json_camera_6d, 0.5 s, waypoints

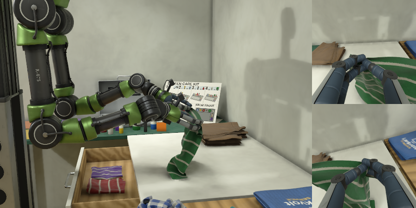R 162 74 1301, 89 36 26, 14 34 -93, 0, tips 0 -1 142, 12 3 146, -12 10 144. L 137 15 1464, 89 36 27, 14 33 -93, 0, tips 0 4 144, 12 -5 146, -12 3 144. Base. Camera 1326, -2 -99 -17
{"right": {"position": [0.162, 0.074, 1.301], "rotation": [0.428, -0.869, -0.250, 0.137, 0.336, -0.932], "gripper": 0.000, "thumb": [0.000, -0.001, 0.142], "index": [0.012, 0.003, 0.146], "middle": [-0.012, 0.010, 0.144]}, "left": {"position": [0.137, 0.015, 1.464], "rotation": [0.426, -0.871, -0.244, 0.143, 0.331, -0.933], "gripper": 0.000, "thumb": [0.000, 0.004, 0.144], "index": [0.012, -0.005, 0.146], "middle": [-0.012, 0.003, 0.144]}, "base": [0.000, 0.000, 0.000]}

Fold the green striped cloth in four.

{"right": {"position": [0.185, 0.089, 1.306], "rotation": [0.463, -0.861, -0.210, 0.137, 0.304, -0.943], "gripper": 0.000, "thumb": [0.000, 0.023, 0.126], "index": [0.012, -0.020, 0.132], "middle": [-0.012, -0.009, 0.135]}, "left": {"position": [0.161, 0.035, 1.471], "rotation": [0.459, -0.863, -0.211, 0.141, 0.305, -0.942], "gripper": 0.001, "thumb": [0.000, -0.025, 0.124], "index": [0.012, 0.021, 0.131], "middle": [-0.012, 0.022, 0.132]}, "base": [0.000, 0.000, 0.000]}
